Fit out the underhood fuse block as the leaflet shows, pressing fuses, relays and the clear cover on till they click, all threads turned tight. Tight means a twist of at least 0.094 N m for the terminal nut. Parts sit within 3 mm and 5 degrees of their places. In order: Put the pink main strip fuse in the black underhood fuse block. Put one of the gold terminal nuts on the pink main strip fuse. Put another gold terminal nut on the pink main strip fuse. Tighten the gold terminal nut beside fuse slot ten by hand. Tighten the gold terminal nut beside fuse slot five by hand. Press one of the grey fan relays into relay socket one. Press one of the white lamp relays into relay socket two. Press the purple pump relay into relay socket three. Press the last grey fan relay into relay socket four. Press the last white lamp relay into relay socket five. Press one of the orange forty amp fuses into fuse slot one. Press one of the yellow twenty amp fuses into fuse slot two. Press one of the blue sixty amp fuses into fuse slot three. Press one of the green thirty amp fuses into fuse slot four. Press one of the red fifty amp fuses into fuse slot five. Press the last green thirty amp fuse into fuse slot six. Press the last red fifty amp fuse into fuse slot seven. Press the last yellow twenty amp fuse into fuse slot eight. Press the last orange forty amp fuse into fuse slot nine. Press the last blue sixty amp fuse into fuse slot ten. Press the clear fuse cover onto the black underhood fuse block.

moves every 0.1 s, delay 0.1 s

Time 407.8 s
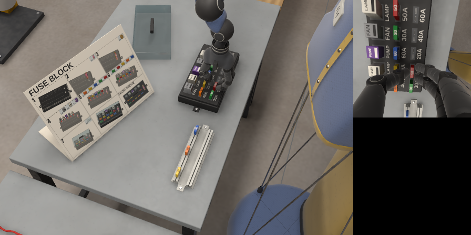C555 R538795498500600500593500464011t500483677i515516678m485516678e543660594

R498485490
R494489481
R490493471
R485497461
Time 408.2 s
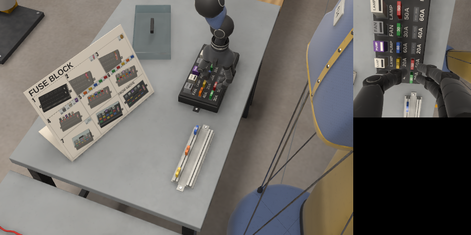C555 R537789494500600499594500465021t500477677i515521678m485521678e537657591

R483501453e455506458
R480503446e452507450
R478503442e454508444
R479503441
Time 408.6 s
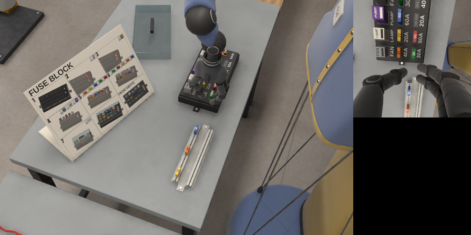C555 R528790474500600500594500465021t500477677i515521678m485521678e516659571

R479503441
R478503441
R478503441e472505446
R478503441
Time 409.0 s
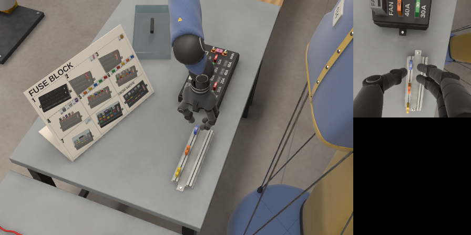C555 R518792448501600500594499465021t500477677i515521678m485521678e499664544

R478503441
R480503446500499501500
R482502452
R485501459e491503466
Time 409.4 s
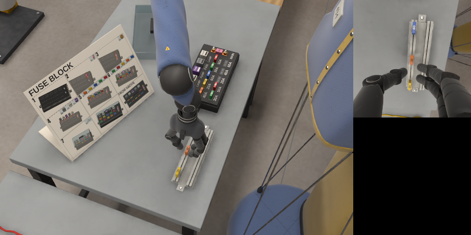C555 R508794423501600501594499465021t500477677i515521678m485521678e490667519

R489501468e494502474
R493500479e497502484
R496500488e499502493
R499499494e500502498
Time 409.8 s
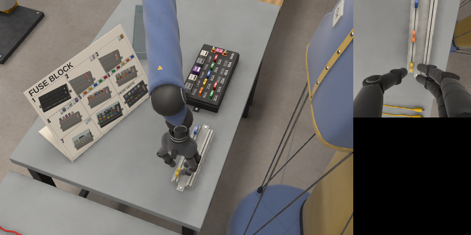C555 R503795409500600501594500466021t500477677i515521678m485521678e487668505

Re500500502
hold
hold
hold
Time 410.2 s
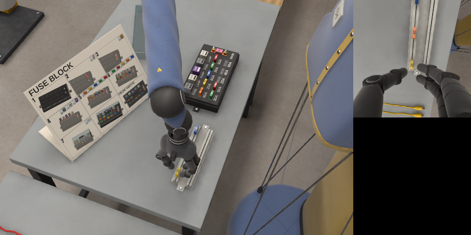C555 R502795407500600500594500466021t500477677i515521678m485521678e486668504

R501502500
R501506501500501500500
R501510503
R501513504500501500500
R502515503
